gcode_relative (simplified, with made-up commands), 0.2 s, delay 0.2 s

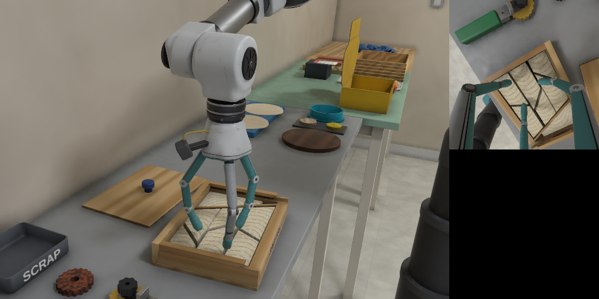R 365 232 55, -1 -2 -100, 60 -80 1, 67, tips 0 -38 199, 37 21 200, -33 19 199. Base. Camera 97 818 463, 39 -84 -37, -90 -43 4

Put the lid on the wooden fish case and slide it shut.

G91 G1 X-0.1 Y0.2 Z1.8 A0.0 B0.0 C0.0 S66.8
